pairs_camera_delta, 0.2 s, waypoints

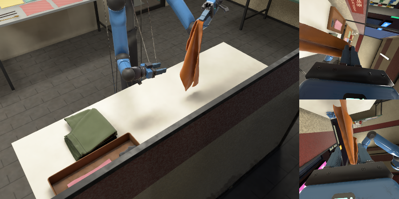R 70 -189 1518, 84 -23 49, -52 -59 62, 52. L 296 -450 1439, -55 78 -31, -20 -49 -85, 6. Base. Camera 1246, 0 -72 -69

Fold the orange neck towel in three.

R: position x=+0 y=+0 z=+0 | L: position x=+0 y=+0 z=+0 grip=+1 | base forward=+0 left=+0 turn_left=+0.0
